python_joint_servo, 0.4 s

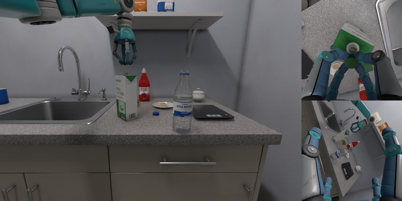R joints 37 28 -1 138 88 -67 72, 331 -70 321, 15 99 -7, 96 -13 26, 126, tips 0 -73 123, 72 0 123, 0 72 123, -72 0 123. L joints 86 81 -66 62 -83 106 158, 484 555 245, 0 0 -100, -92 40 0, 20, tips 0 16 122, 16 0 122, 0 -17 122, -17 0 121. Torso joints 473. Camera 142 66 210, 69 69 -22, 71 -71 0
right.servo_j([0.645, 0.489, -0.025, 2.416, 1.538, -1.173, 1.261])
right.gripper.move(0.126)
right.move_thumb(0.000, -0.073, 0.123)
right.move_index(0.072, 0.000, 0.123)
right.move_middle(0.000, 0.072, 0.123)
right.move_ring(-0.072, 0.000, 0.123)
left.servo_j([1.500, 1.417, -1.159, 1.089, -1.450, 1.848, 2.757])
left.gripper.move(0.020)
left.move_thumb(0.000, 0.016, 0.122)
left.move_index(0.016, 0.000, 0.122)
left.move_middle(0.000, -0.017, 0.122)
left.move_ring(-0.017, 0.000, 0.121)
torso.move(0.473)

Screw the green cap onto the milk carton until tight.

left.servo_j([1.496, 1.423, -1.159, 1.087, -1.451, 1.846, 2.751])
left.gripper.move(0.005)
left.move_thumb(0.000, -0.009, 0.105)
left.move_index(-0.018, 0.000, 0.094)
left.move_middle(0.000, 0.019, 0.092)
left.move_ring(0.018, 0.000, 0.094)
